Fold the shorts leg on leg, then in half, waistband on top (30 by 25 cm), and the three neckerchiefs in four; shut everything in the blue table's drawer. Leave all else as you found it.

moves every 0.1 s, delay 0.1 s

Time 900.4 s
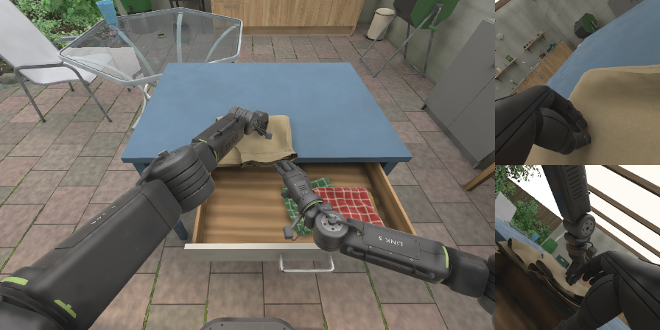C550 R524628341474571566474429566074t513496605i518583605m503583605r490583602l477582589e607597264 L514632401511597524459526413007t514471605i518451605m503451605r489451602l477449592e469576305 E500550

L497482493e461502509
L496479492t500502500e466497508
L496479493t497497500
L497483494t497495499
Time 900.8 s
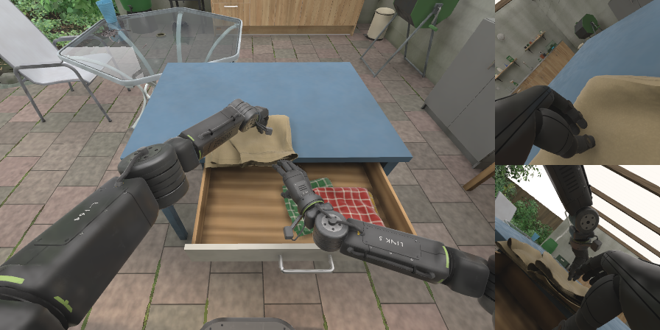C550 R524628341474571566474429566074t513496605i518583605m503583605r490583602l477582589e608597264 L514626400511596524459526413011t515474605i518451605m503451605r489451602l477449592e458576308 E500550

L498490496
hold
Lt499499500
hold
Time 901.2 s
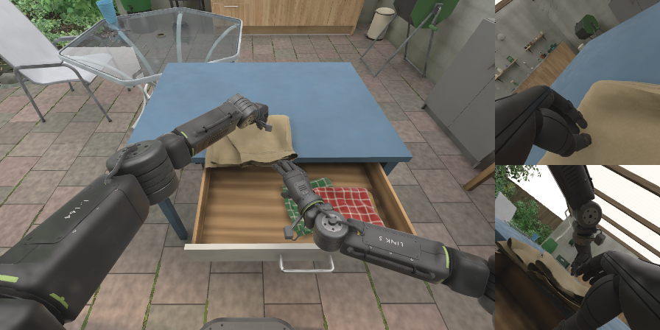C550 R524628341474571566474429566074t513496605i518583605m503583605r490583602l477582589e607597264 L513624399511597524459526413006t513470605i518451605m503451605r489451602l477449592e455576308 E500550

hold
hold
hold
L498499498
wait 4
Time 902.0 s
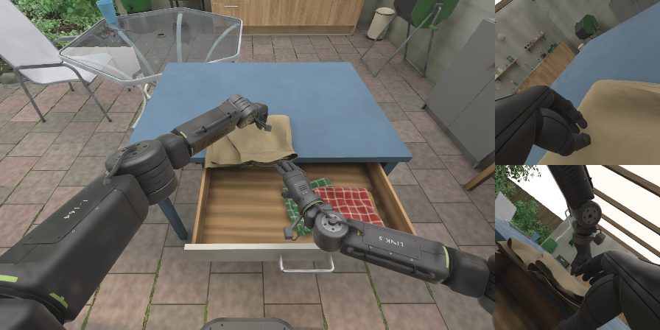C550 R524628341474571566474429566074t513496605i518583605m503583605r490583602l477582589e607597264 L513624399511597524459526413006t513470605i518451605m503451605r489451602l477449592e455576308 E500550

R499500500t500497500i499503500m500503500r500503500l500504498 L496496495501499500500t500505500i500495500m500494500r500494500l500495500
L492493491502498499500t500511500i500489500m500489500r500489500l499490500
R498501501501500500500i500501500 L489491487503498498500t500516500i500485500m500485500r500485500l500485500
R497501502 L487490484504497498500t500518500i500483500m500484500r500483500l500483500
R497502502 L486489482505497498500t500518500i500482500m500483500r500486500l500486500
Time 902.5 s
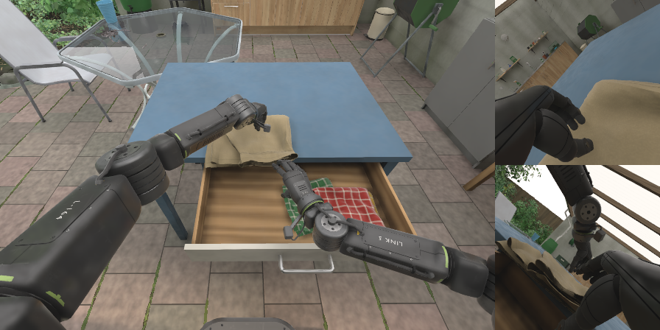C550 R524628342474570566474429566079t513493604i518585605m503585605r490586603l477585587e607598264 L511622397512596526461528412032t513483605i518438606m503438605r489438602l476436592e446578308 E500550

R497501502501500500500 L485489481505497498500t500518500i500482500m500482500r500483500l501488497
R498502503 L484489479506497498500t500516500i500485500m500484500r500486500l501489496e465507493
R498502503501500500500 L483490478506496498500r500489499l501491496
R498503503501500501500 L483490476506496497500l500495498
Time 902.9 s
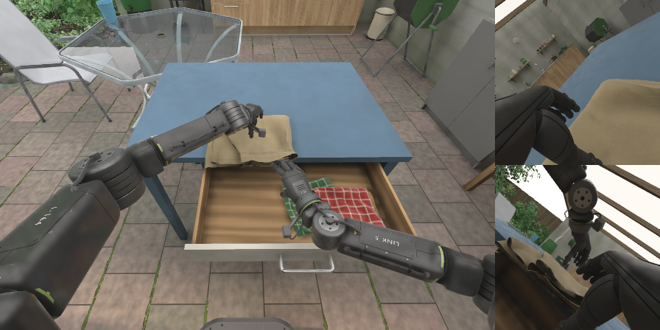C550 R523629343474570567475428565079t513493604i518585605m503585605r490586603l477586587e606599265 L506619391512594533465535413076t512505605i518416606m503417605r489418603l477419589e434580306 E500550

R497502503 L483492475506496497500t500501500l500497499
R497502504501500501500 L483493474507496497500
R497502504501500500500 L483495473507495497500
R497503504502500500500 L484497472508495497500
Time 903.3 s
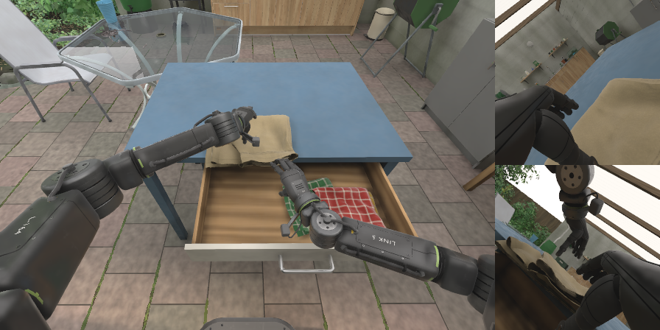C550 R522630344473569567475428564079t513493604i518585605m503585605r490586603l477586587e605600265 L501616383514590540471543414080t512507604i518415606m503414605r489414602l477416588e424585301 E500550

R497503504 L484499471508495497500
R498503504 L485502469509496498500e478517480
R498503504501500500500 L485504467510496498500e479517479
R497503504501500501500 L486506465510496498500
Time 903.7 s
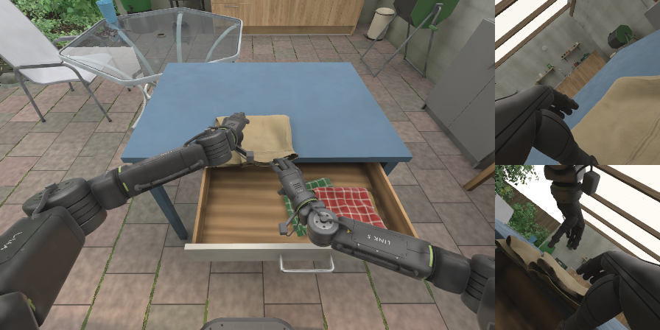C550 R522631346473568568475427563079t513493604i518585605m503585605r490586603l477586587e604601265 L496615375514586548476550417080t512507604i518415606m503414605r489414602l477416588e418590296 E500550

R497503504502500501500 L486508465510496498500
R497502504 L487510466510496498500
R498502504 L488511468510496498500
R498502504501501500500 L489511472509496498500
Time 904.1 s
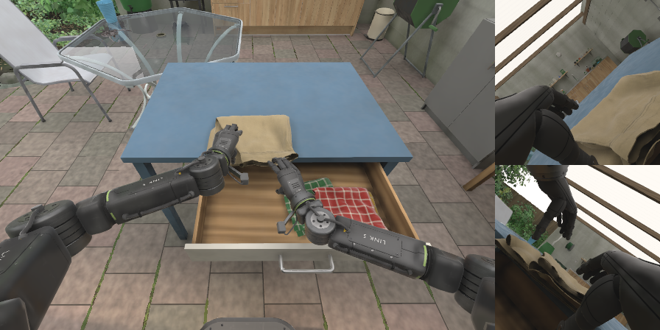C550 R521632348472567569476425562079t513493604i518585605m503585605r490586603l477586587e602602266 L491618363513579560482561423080t512507604i518415606m503414605r489414602l477416588e411598286 E500550

R498502504 L490512476509496498500
R497502504501500500500 L491513481508497498500
R498503504501500500500 L492515485508497498500e496511484
R498502503502500500500 L493517489507498499500
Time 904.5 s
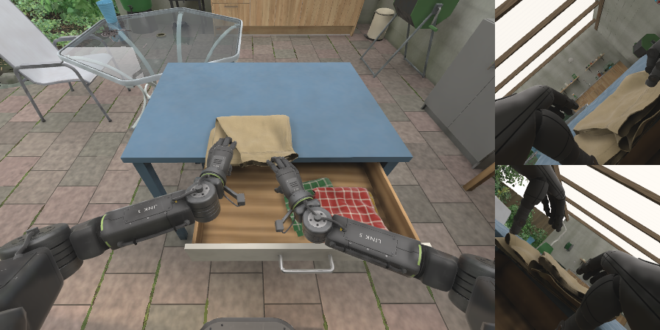C550 R520633350472566570476425561079t513493604i518585605m503585605r490586603l477586587e600604267 L487622356513572568487569429080t512507604i518415606m503414605r489414602l477416588e408603279 E500550

R498502503 L494520491506498499500
R498502502501500501500 L495523493505499499500
R498502502 L495524494504499499500
R499501502 L496523496504499499500
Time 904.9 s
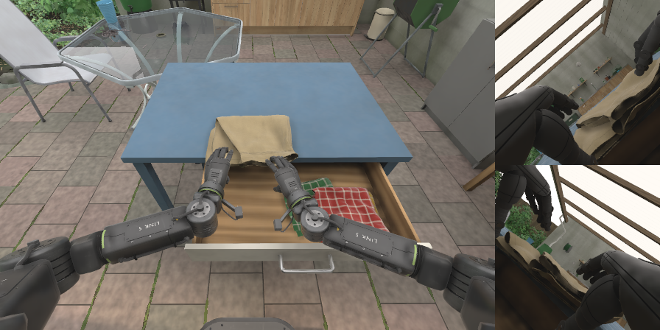C550 R519634351472565571477424560080t513493604i518585605m503585605r490586603l477586587e599605267 L485629353512567573489574434080t512507604i518415606m503414605r489414602l477416588e409606275 E500550

R499501501501500500500 L497521497503499500500
L498514498503500500500
hold
hold
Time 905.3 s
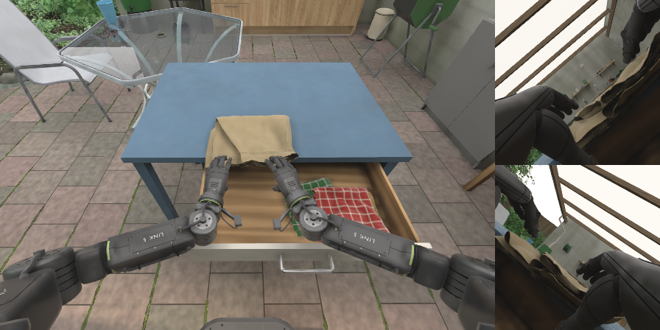C550 R519634351472564571477423560080t513493604i518585605m503585605r490586603l477586587e599605267 L484635353512564576490577437080t512507604i518415606m503414605r489414602l477416588e410609272 E500550

hold
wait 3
L501499500
hold
hold
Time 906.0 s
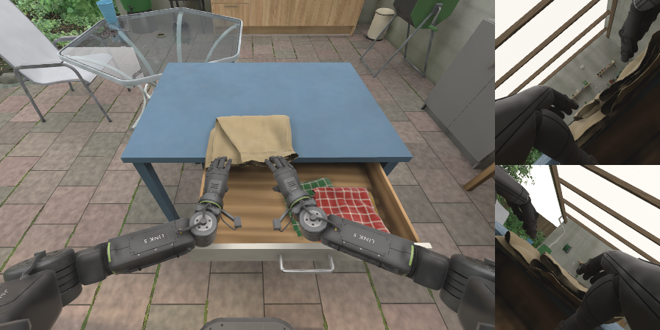C550 R519634351472564572477423560080t513493604i518585605m503585605r490586603l477586587e599605267 L485635353512564576490577437080t512507604i518415606m503414605r489414602l477416588e410609272 E500550

R500499500
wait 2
R499500501t500503501i500499500m500499500r500498500l500498501 L499500502500499500500t500499500r500502500l499500500
R497501504501500501500t500509502i500496501m500497500 L498501504501499500500t500493501i500501500m500502500
R496501506502500501500t500503501i500499500m500499500 L498502506502498500500t500498500i499500500
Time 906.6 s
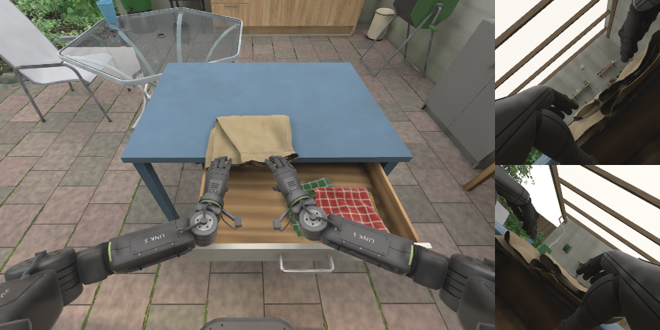C550 R519635352472564572477423560075t513496605i518584606m503584605r490585603l477584588e598605267 L484636353512564576490577437077t513505605i518415606m503415605r489416602l477417588e410609273 E500550

R496502508502500501500t500508501i500497501m500498500 L498503507t500496501i500501500
R496502509503500501500t500513501i500494501m500497500 L498503509503498500500t500502500l500499499
R496502510503500501500t500513501i500493501m500496500 L497503510503498499500e506500506
R495502511503500501500t500491498i500503499m500501500 L497503511504497499500t500502499
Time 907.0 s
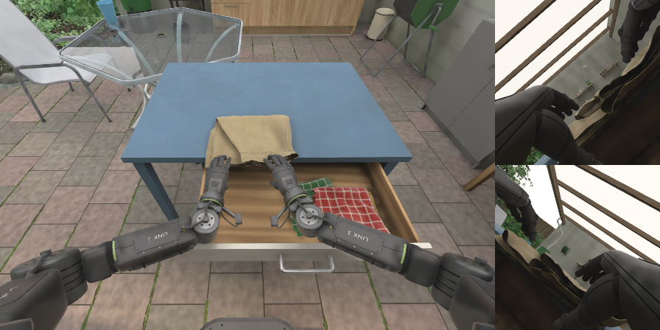C550 R518635355471561573478421557057t513509607i518577607m503581605r490584602l477584588e595607268 L484637357510562578492579439075t512504605i518416606m503416605r489416602l477418589e412610273 E500550

R495501511503500501500e490502508 L498503511503497499500
R496501512503500501500 L498503512503497500500
R496501512504500501500 L498503512504497500500
R498501513504500501500 L498502513504497500500
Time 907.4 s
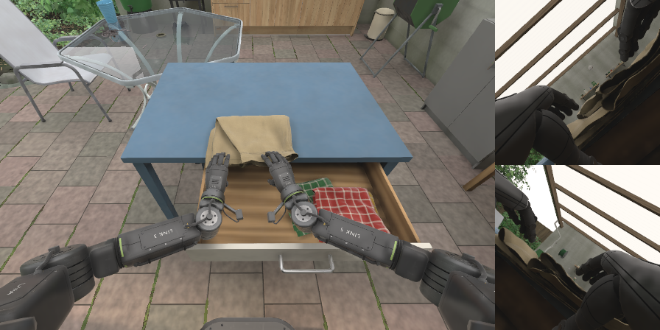C550 R516636360470558576479419554074t513496605i518583606m503583605r490584603l477584588e592608271 L483638361508559581494581442076t513505604i518416606m503416605r489416602l477419589e415610275 E500550

R498501513504500502500 L499501513504497500500
R500500515504500502500 L499500514505497500500
R500500516505500502500 L499500515505497500500
R501499516505500502500 L499500517506497500500
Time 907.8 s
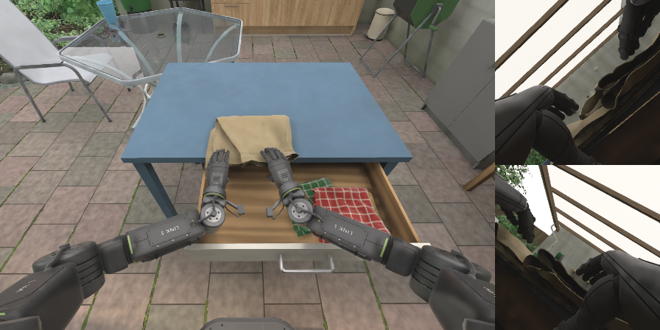C550 R516636365469554578480416550075t513496604i518583606m503583605r490584603l477584588e589609273 L482638366505554584496584446076t513505604i518416606m503416605r489416602l477419589e419611277 E500550

R501499516505500502500 L500499517506498499500
R501499515505500502500 L500499516506498499500
R501499514505500502500 L500499514506498500500
R501498512505500502500 L500499511506498500500
